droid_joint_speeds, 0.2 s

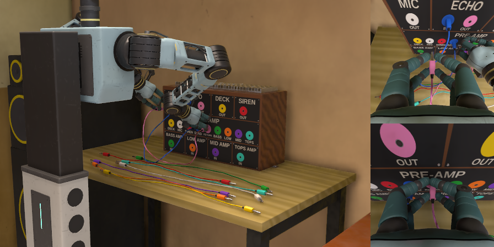R joints 85 15 -121 95 14 -70 -154, 585 -33 156, 87 0 -50, 0 -100 0, 0, tips 19 -11 127, 19 2 123, -19 13 129, -19 -11 129. L joints 115 33 -132 135 34 -72 -149, 466 113 242, 76 -1 -65, 1 -100 2, 5, tips 19 11 131, 19 -11 131, -19 -12 131, -19 12 131. Torso joints 781. Base. Camera -914 -1268 511, 73 66 -18, 67 -75 0

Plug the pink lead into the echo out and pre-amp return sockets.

[0.01, 0.01, 0.00, 0.01, 0.00, 0.00, 0.00, 0.79, 0.003, -0.037, 0.010, 0.000, 0.057, 0.019, 0.000, 0.058, 0.026, 0.000, -0.061, 0.025, 0.00, 0.00, 0.00, 0.00, 0.00, -0.01, 0.00, 0.95, 0.000, 0.000, 0.000, 0.000, 0.000, 0.000, 0.000, 0.005, 0.000, 0.000, 0.000, 0.000, 0.000, 0.002, 0.000, 0.00]
